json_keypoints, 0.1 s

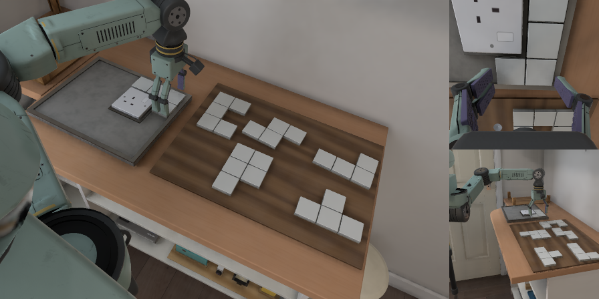R 691 221 47, 0 0 -100, 99 15 0, 96. Base. Camera 185 -197 644, 57 27 -77, 54 -84 11
{"arm": {"points": [691.0, 221.0, 166.8, 634.0, 212.3, 46.6, 748.7, 229.5, 46.9]}, "base": [0.0, 0.0, 0.000]}

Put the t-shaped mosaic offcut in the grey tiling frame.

{"arm": {"points": [690.3, 171.3, 180.8, 651.1, 158.8, 60.7, 730.1, 183.7, 60.9]}}
